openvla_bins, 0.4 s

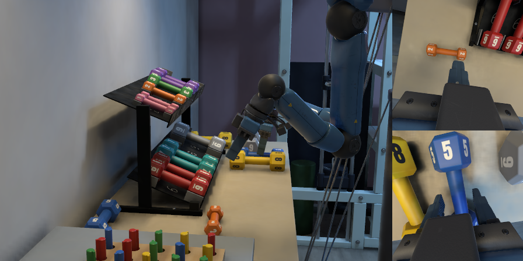R 273 83 2190, -19 95 23, 19 -20 96, 56. L 102 70 1492, -48 85 24, 12 -20 97, 0. Base. Camera 587, 0 -98 -21

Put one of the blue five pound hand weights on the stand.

124 147 133 128 128 128 151 128 128 128 128 128 128 0 128 128 128
